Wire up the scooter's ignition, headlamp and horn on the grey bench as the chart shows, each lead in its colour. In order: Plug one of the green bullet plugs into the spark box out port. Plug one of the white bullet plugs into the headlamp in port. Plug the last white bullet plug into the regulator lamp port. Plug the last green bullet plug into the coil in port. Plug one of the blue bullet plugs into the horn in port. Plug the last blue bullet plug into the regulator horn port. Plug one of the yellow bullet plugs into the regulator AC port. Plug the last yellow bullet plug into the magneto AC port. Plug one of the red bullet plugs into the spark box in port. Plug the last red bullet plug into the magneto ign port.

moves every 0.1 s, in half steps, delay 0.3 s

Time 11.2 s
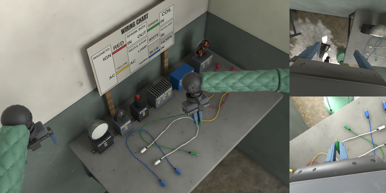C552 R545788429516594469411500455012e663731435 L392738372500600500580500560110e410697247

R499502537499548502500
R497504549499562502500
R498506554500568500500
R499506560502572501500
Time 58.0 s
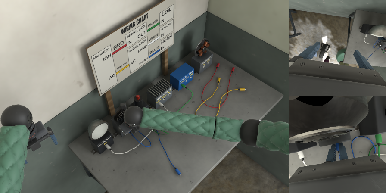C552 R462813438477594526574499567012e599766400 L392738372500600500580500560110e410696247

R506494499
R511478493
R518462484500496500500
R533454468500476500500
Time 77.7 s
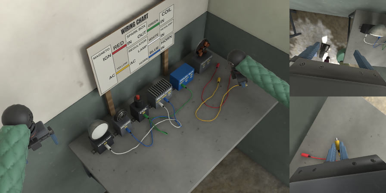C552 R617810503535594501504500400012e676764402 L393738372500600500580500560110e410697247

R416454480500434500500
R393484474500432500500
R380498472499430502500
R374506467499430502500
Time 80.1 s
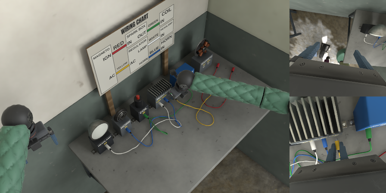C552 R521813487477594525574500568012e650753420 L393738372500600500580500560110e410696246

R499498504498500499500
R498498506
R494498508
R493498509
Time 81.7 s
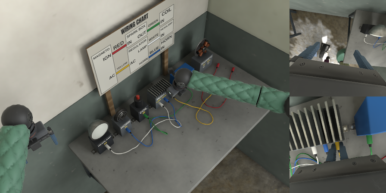C552 R519813490477594525573500568012e646753421 L392739373500600500580500560110e410697248

hold
hold
hold
R504498498500500500514
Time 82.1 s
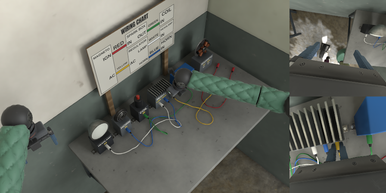C552 R519813490477594525573500568012e646753421 L392738372500600500580500560110e410697247

hold
hold
hold
hold
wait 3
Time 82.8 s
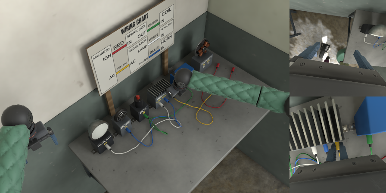C552 R519813490476594525573500568012e647753421 L393738372500600500580500560110e410696246

R501494498
R509478492
R524460489500504500500
R559454503500520500500e534488509
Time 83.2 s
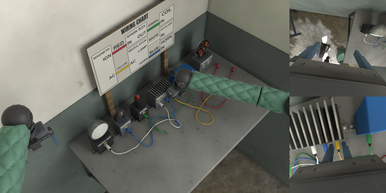C552 R519813490477594525573500568026e647753421 L393738372500600500580500560110e410696246

R593458525500538500500
R613478551500552500500
R622496565500560500500
R625506570500564500500
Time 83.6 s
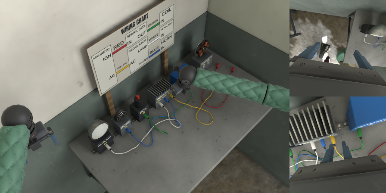C552 R527806489479594527580500560026e653752422 L393738372500600500580500560110e410697246

R625508570500566500500e525498494
R625506570500566500500e520496498
R622506565500564500500e511498499
R622510565500564500500e504500498
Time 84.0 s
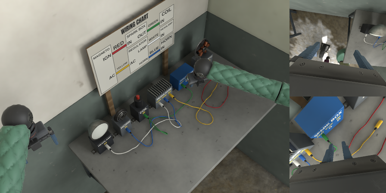C552 R553805503493594533598500520026e665751420 L393738372500600500580500560110e410697246

R609516558501560498500e494502501
R580524540501546498500
R554526525501532498500
R524516511500516500500
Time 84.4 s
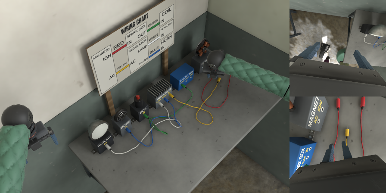C552 R578808517508594532596501473026e672750418 L393738372500600500580500560110e410696246

hold
hold
hold
hold
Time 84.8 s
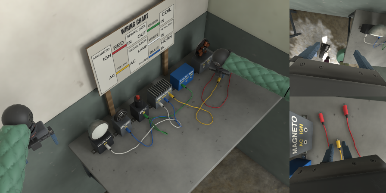C552 R588812522515594530589500454026e672751417 L393738372500600500580500560110e410697247

hold
R501516498
R501536498
R501544496
R502538497501502498500
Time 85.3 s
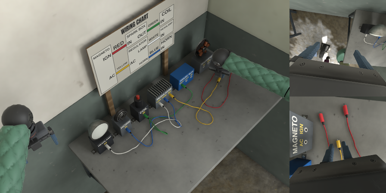C552 R588812521515594530589500455026e672751417 L393738372500600500580500560110e410697247

R500522497
R501506498500500500500
hold
R504496498500500500474
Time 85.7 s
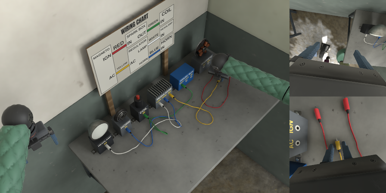C552 R588821521516594530589500454026e670754416 L393738372500600500580500560110e410697247

hold
hold
hold
hold
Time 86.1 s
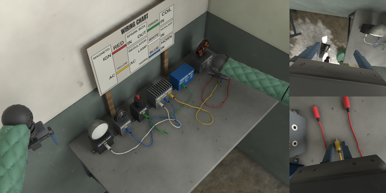C552 R588822521516594530589500454025e669754416 L393738372500600500580500560110e410697246

hold
R501476498
R500448500500496500500
R500414500500478500500e518470522
R498394499500460500500e536456526
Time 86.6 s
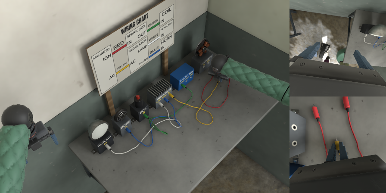C552 R588822521516594530589499454012e669754416 L393738372500600500580500560110e410697247

R498388503500442500500e542448528
R492406507499432502500e536450526
R486450512499428502500
R479492517499426502500
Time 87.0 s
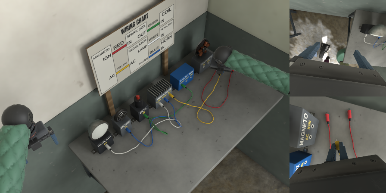C552 R587803521510594533596499473012e676748418 L393738372500600500580500560110e410697247

R474530523500424500500
R471552528502426501500
R465568531500434503500
R462564536500446503500
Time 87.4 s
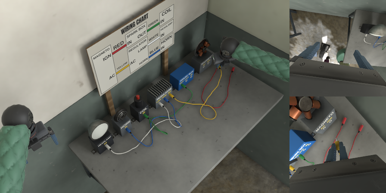C552 R583796524492594533597500526012e684739422 L393738372500600500580500560110e410697247

R464552533500464500500
R472534526501484498500
R484516513
hold
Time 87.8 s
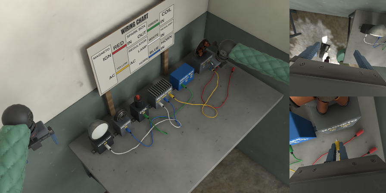C552 R576810532477594526576501565012e677740425 L393738372500600500580500560110e410697247

hold
hold
hold
R499498502500498500500
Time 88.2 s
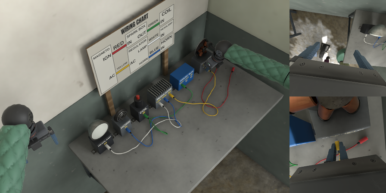C552 R573813535477594525574500568012e670741426 L393738372500600500580500560110e410696246

R498498503
R493496505
R492496507
R490496510502500501500
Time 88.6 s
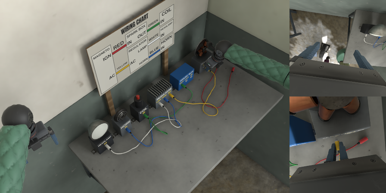C552 R573814535477594525573500568012e669741427 L393738372500600500580500560110e410697246

R489496514
R484498518503500505500
R480498522507500508500
R484498518
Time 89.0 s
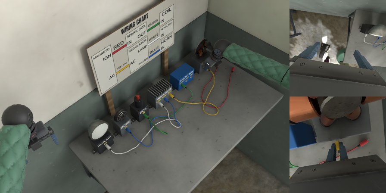C552 R571813537477594525573500568012e667741427 L393738372500600500580500560110e410696247

R486498517
R493498509505502504500
R502496501502502501500
R504496498
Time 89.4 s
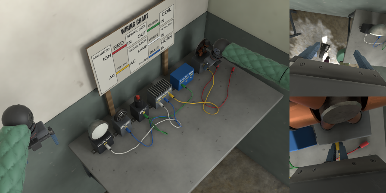C552 R570814538476594525573501569012e664741428 L393738372500600500580500560110e410697247

R504496495500502500500
hold
hold
R501496496
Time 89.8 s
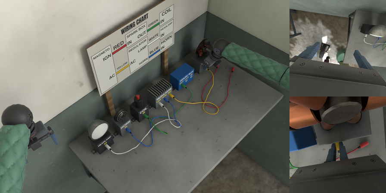C552 R570813538476594525573501568012e665741428 L392739373500600500580500560110e410697247

hold
hold
R502496497
hold
hold
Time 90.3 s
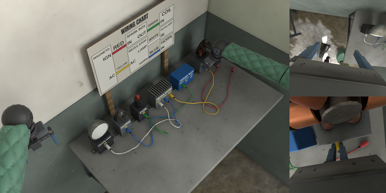C552 R570813538476594525574500568012e665741428 L393738372500600500580500560110e410696246

R502496497500500500515
hold
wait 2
R502496497
R506484492
